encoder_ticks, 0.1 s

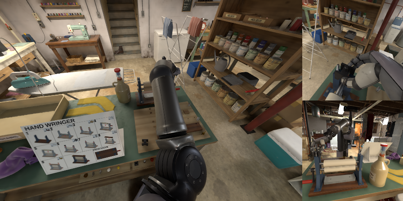R joints 123 40 -54 54 -14 -27 109, 358 -772 249, 42 -42 -80, -71 -71 0, 27, tips 13 19 104, 20 59 105, 5 59 105, -9 36 47. Torso joints 829. Base. Head -56 46. Camera 96 -70 683, 39 -58 -72, -83 -56 0
3442,2507,1435,2658,1890,1740,3286,27,13,19,104,20,59,105,5,59,105,-9,36,47,829,0,0,2048,1413,2567

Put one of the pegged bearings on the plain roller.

3433,2508,1438,2661,1892,1749,3291,13,14,32,101,19,51,103,5,53,103,-9,35,47,829,0,0,2048,1414,2567
